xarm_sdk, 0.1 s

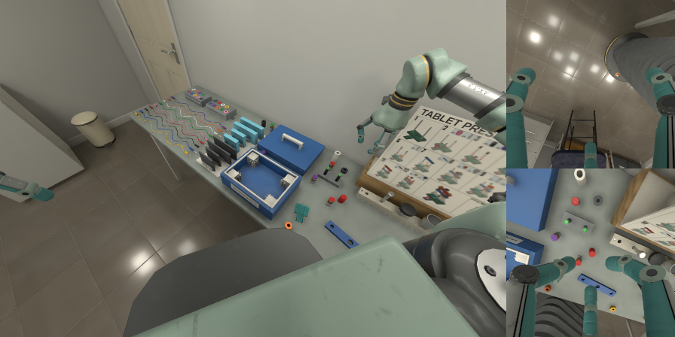R 386 -549 275, 0 0 -100, -91 -42 0, 44, tips 0 -30 147, 26 15 147, -25 15 147. L 329 331 450, 0 0 -100, 0 -100 0, 142, tips 0 82 147, 71 -41 147, -71 -41 147. Base. Camera 100 -22 682, 59 -20 -78, -31 -95 0
right.set_servo_cartesian([385.5, -549.3, 274.9, 180.0, 0.0, -65.1])
right.set_gripper_position(263)
right.move_thumb(0.0, -30.2, 146.7)
right.move_index(26.3, 15.1, 146.6)
right.move_middle(-25.5, 14.9, 146.6)
left.set_servo_cartesian([329.3, 331.0, 450.4, 179.9, 0.1, 0.1])
left.set_gripper_position(850)
left.move_thumb(0.0, 82.0, 146.6)
left.move_index(71.1, -41.1, 146.5)
left.move_middle(-71.1, -41.0, 146.5)
base.move(0.0, 0.0, 0.0)

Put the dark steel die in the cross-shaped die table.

right.set_servo_cartesian([384.8, -549.4, 275.2, 180.1, 0.0, -65.1])
right.move_thumb(0.0, -29.8, 146.3)
right.move_index(26.6, 15.2, 146.7)
right.move_middle(-25.0, 14.7, 146.4)
left.set_servo_cartesian([328.5, 331.1, 450.5, 180.0, 0.2, 0.1])
base.move(4.3, 3.8, 1.8)
